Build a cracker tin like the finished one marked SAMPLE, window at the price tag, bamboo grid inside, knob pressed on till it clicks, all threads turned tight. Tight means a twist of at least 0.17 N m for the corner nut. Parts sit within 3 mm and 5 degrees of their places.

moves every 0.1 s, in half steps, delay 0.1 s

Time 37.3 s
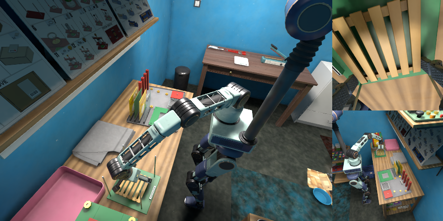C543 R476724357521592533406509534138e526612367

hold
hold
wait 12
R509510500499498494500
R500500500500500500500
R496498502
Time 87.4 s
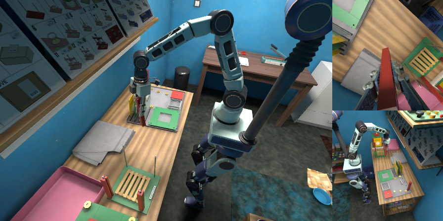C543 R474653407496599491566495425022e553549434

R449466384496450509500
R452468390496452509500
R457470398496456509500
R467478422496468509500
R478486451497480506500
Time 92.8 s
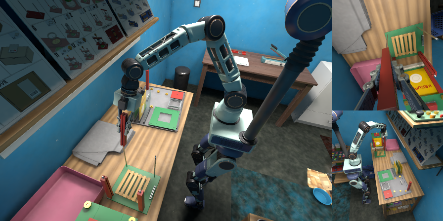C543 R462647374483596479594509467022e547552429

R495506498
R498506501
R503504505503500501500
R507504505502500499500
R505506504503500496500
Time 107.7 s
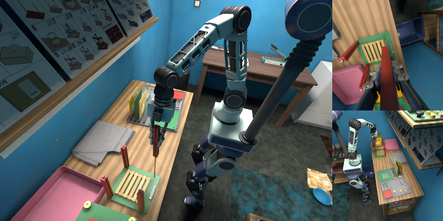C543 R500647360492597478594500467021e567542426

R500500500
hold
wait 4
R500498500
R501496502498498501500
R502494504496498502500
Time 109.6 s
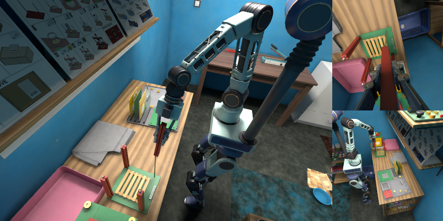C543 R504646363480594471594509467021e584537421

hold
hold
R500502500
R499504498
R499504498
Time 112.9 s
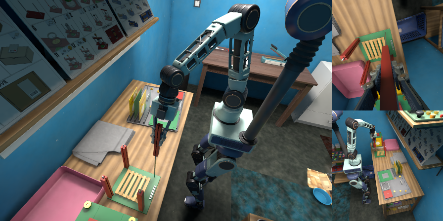C543 R501645361488596475595503468021e572540425

hold
hold
R500502500
R501504502498500501500
R501506502
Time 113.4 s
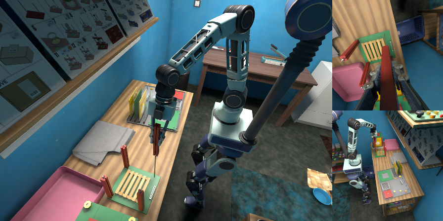C543 R500645361490597476595501468021e570541426

R502504504498500501500
R505502504496500505500
R509500504496500509500
R515500506495500512500
R515502508495500512500
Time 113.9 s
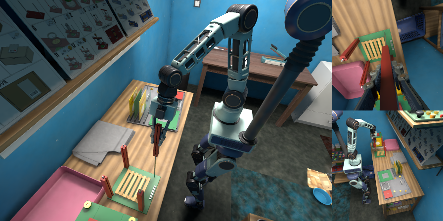C543 R502646362486595473594505468021e577539424

R512502509496500509500
R508500507497500506500
hold
hold
R500500500
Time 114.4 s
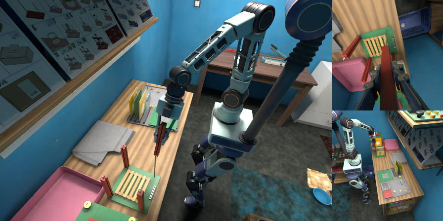C543 R504646363479593469594510467021e585537421

hold
hold
R500502500
R500504500
R500506500
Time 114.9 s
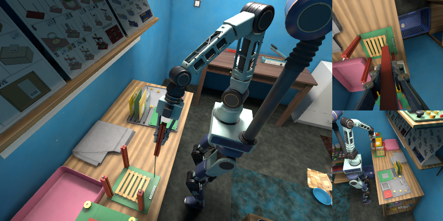C543 R504647363480593470594510467021e584537421

R500506500501500502500
R500500500500500500500
R500500500500500500500
hold
hold
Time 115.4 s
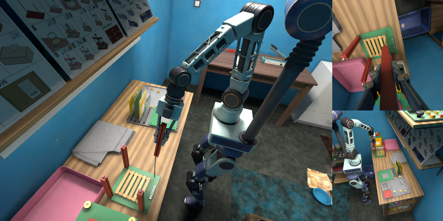C543 R504647363479593470594510467021e584537421

hold
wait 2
R497500499
R495500498
R491500496
R490500494
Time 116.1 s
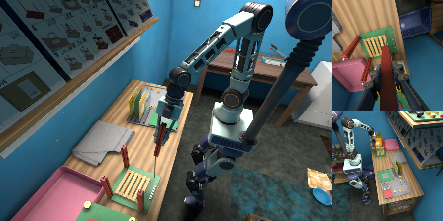C543 R504647363480593470594510467021e582538422

R490502494
R493506495
R502510499
R505512502500500500500
R497500499
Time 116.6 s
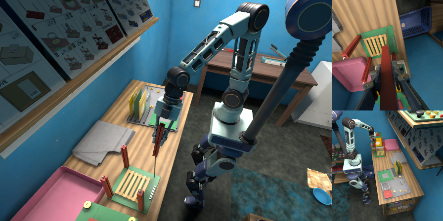C543 R503647362479593470594510467021e582538423

hold
hold
hold
hold
hold
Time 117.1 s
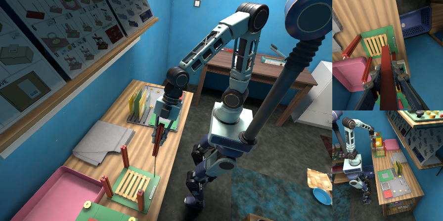C543 R502647362480593470594510467021e581538423

R499498498503500496500
R498494496502500492500
R493492495503500489500
R493492495505498488500
R494492497506498490500
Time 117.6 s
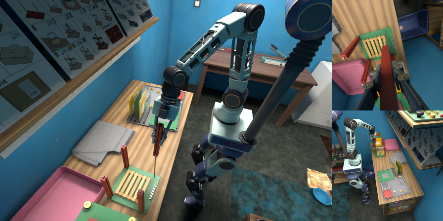C543 R501646361486595472594505468021e574539425

R495494498503500494500
hold
hold
hold
R499500498
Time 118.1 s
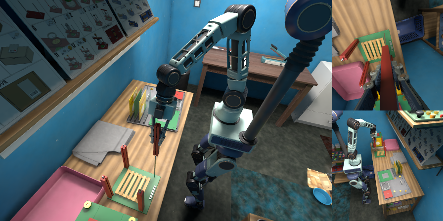C543 R500645361490596474595502468021e571540426

R497502495
R496504493502502499500
R499504494501502502500
R504502500498500505500
R512500505497500506500
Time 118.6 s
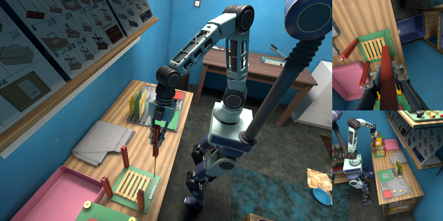C543 R500646360488596474595503467021e571540425

R515500506494500510500
R514502509495500512500
R514502509497500511500
R510500506498500508500
hold
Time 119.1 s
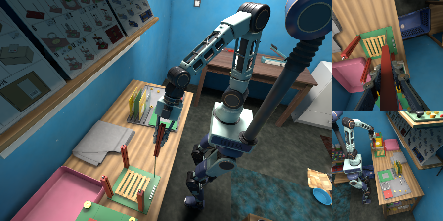C543 R504646362479593470594511467021e584537421

hold
R500500500
hold
hold
R500502500
R498504501
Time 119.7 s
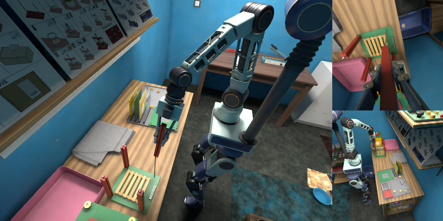C543 R504647362479593470594511467021e584537421

R498506501498500501500
R500504500
R500500500500500500500
hold
hold
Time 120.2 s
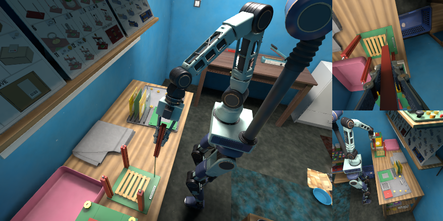C543 R504647362479593470594511467021e583537421

hold
hold
hold
hold
R496500497
R494500497
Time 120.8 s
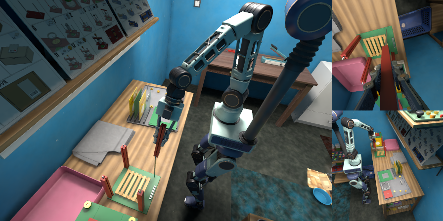C543 R504647362479593470594510467021e583537422

R491500496
R490500494
R490502494
R492504498
R495508498
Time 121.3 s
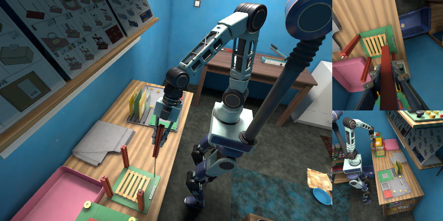C543 R502647361481594470594509467021e579538424

R498510501499500503500
R503508505
R507502505500500500500
R506504503504500498500
R501508502504500495500
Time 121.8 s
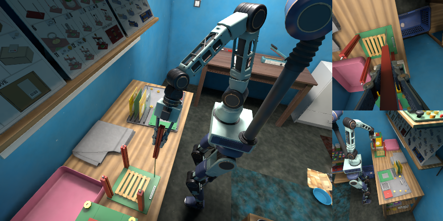C543 R503649361480593470594509467022e579538424

R496508500503500494500
R495508498503500494500
R495508498503500494500
hold
R500502500
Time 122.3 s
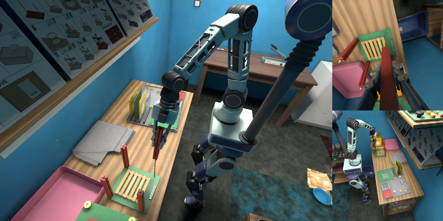C543 R502651361485595473595505468021e572540426

hold
hold
R496514497501500497500
R494530497502500495500
R491560496502500495500
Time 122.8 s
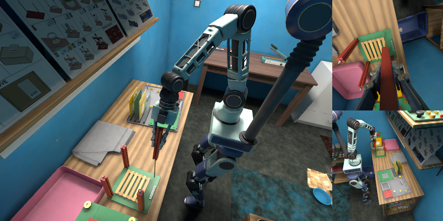C543 R501653360487595474595504468021e568541426

R493588499502500495500
R496604502
R499612503
R502614504
R502612504
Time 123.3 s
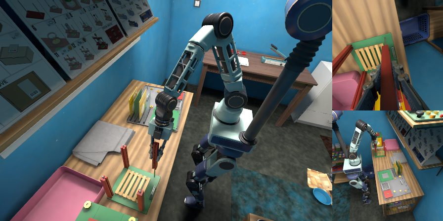C543 R500680359489596473595502468022e549551424

R503606505
R503592505502502499500
R502566504
R502536504
hold
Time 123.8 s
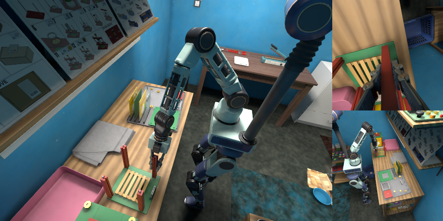C543 R500700360489596474595502467022e537560416

hold
R502502504
hold
R500500500
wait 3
R500500500500500500521
hold
hold
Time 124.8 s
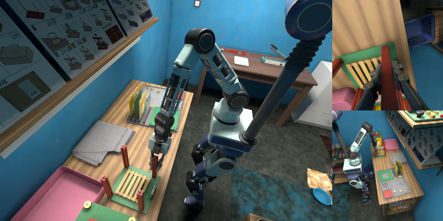C543 R500701360489596474594502467023e536560416

hold
hold
hold
hold
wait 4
R504488512
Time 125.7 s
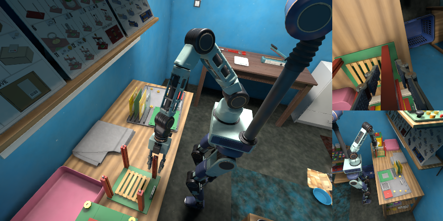C543 R500701360489596474594502467043e536560416

R510472527
R515450544
R516442559500498500500
R514466588504498498500
R511498612506498499500
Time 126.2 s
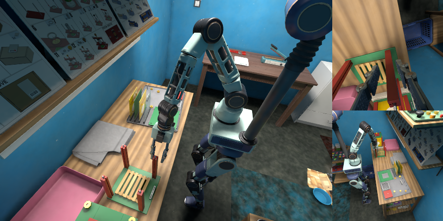C543 R504690374489596475595502468043e547552429

R509516627506496499500
R510522631507496496500
R509526634507498496500
R506526633508498498500
R505522631508496498500
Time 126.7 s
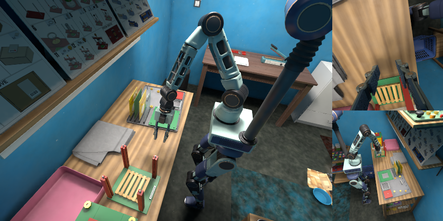C543 R506696410492598480596502471043e552554449

R502520633508498498480
R498518635508498498500
R495514634508498498500
R493512634508498498500
R491512635509498500500
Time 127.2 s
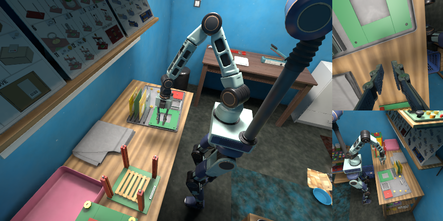C543 R506700446495599486596501474023e559559468

R488512634508498498500
R486512635508498498500
R484512634506498499500
R481510629506498499500
R473510626509498500500
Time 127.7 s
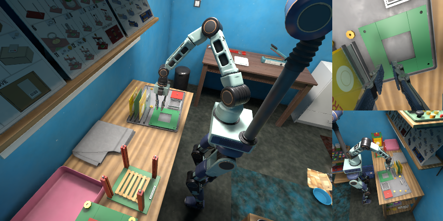C543 R503703483497600491597501476023e564569483

R464512626509498500500
R456512624508498498500
R449512621508498498500
R445512614508496498500
R449510603509498500500
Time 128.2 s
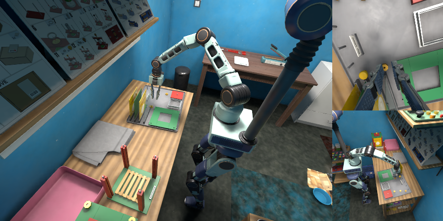C543 R491706516500600496598500479023e558587492

R461508575507498501500
R475504546
R485502519504500500500
hold
hold
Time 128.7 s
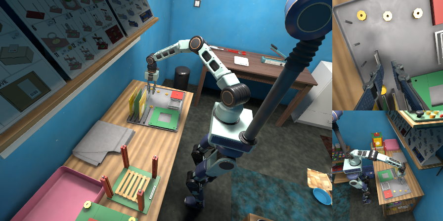C543 R485707528501600500598499480023e553595493

R500498500
hold
hold
R488508504
R477518508
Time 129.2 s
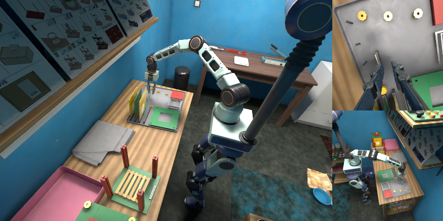C543 R484708528500600500598500480023e553596493

R470532507
R472538506
R484538504
R495536503
R500528500
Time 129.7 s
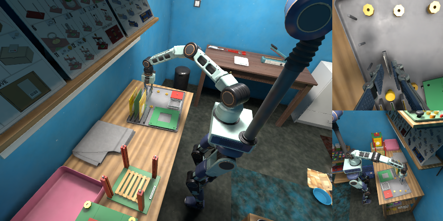C543 R479717530500600500598500480023e547606493

R500520500
hold
hold
R499500498501500502478
hold
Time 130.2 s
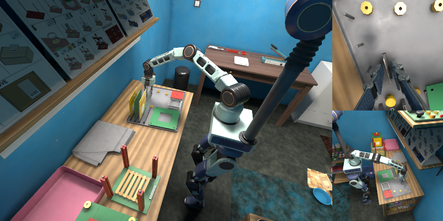C543 R479720530500600500598500480020e547607493

hold
hold
hold
hold
hold
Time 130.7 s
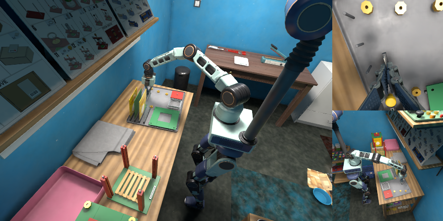C543 R479720529499600500598501480001e547607493

hold
R500488500
R500474500
R501468502499500498500
R504472498
R513480482498500501500
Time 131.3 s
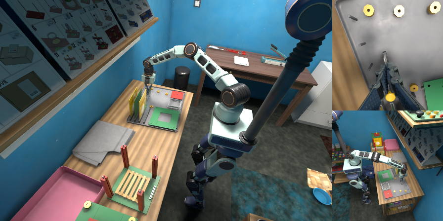C543 R479714529500600500598500480001e548603493

R527482462
R549478435498502501500e545430499
R568472411496504500500e554412491
R575468398493504499500
R570468394493504499500
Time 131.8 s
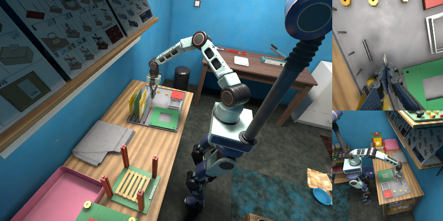C543 R493707511498600498597501478001e559583490

R561474390495504498500
R549476385
R539478379495502498500
R530480375
R519482371496502500500
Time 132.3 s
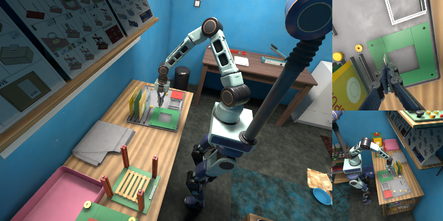C543 R506701479498600496597501475001e563564477

R513484368
R512484366496502497500
R511484369496502497500
R511484369
R511484369496502500500
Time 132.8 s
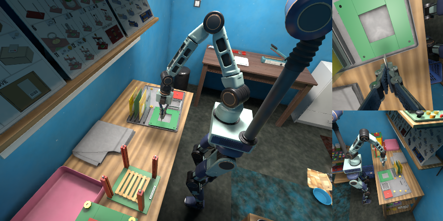C543 R509696443498600494596500473001e558554458

R512484366
R513486368497502499500
R512486371497502499500e484490441
R511484369
R511484369496502500500
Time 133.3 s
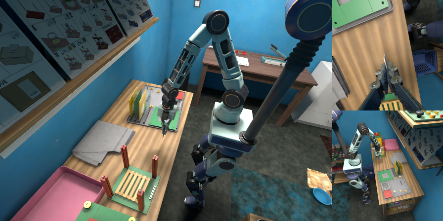C543 R512692407497600493596501471001e554549439

R513484368
R514486370
R514486370496502500500
R512486371495502498500
R508490375
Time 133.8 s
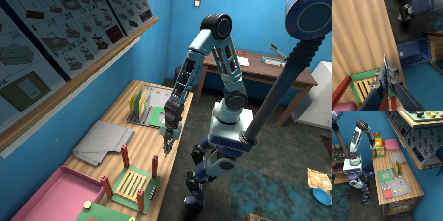C543 R515688371497600491595500469001e550549420

R496504384497502499500
R486524398
R467550418496502500500
R451570435
R442582452496502502500
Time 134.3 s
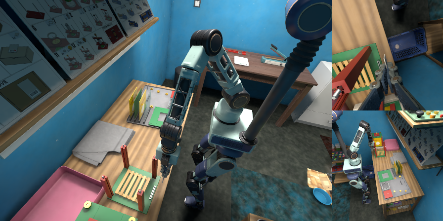C543 R509697345498599490595499468001e537562403

R442584463
R455564476
R470540487
R484518495
hold
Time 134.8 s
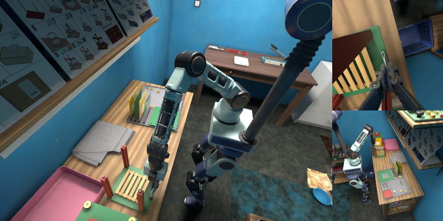C543 R499712339497599489595499467001e527575395

hold
hold
hold
R497504499e494506506
R495508498498500501500
R497510499
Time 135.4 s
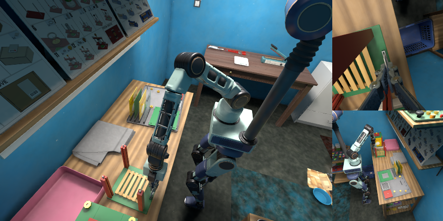C543 R498713338496599489595500467001e526576396

R500510500
R501508502
R502506504
R502506504504500500500
R501506502508500498500
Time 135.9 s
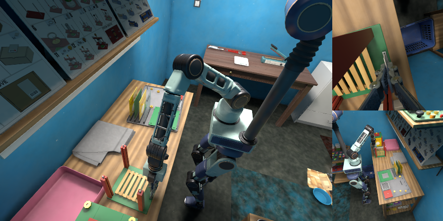C543 R498715339496599488595500467001e526577395

R499506498512500496500
R500506496513500495500
R500508496512500496500
R500510496508500498500
R499510498
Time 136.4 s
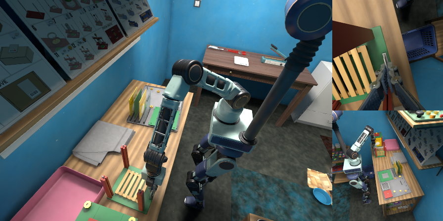C543 R498716338499600499595500468001e525581390

R500510500
R500510500
R500508500
R500500500
hold
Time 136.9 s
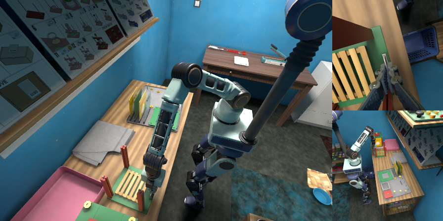C543 R498718338499600500595501467001e525583389

hold
hold
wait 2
R500500500500500500512
hold
hold
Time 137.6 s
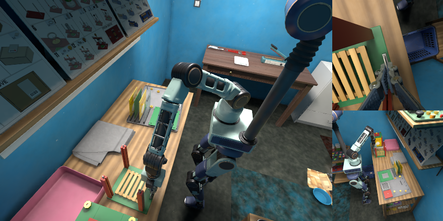C543 R498718338499600500595500467007e525582389

hold
hold
hold
R499478498
R503456501500502500500
R525440516497518499500
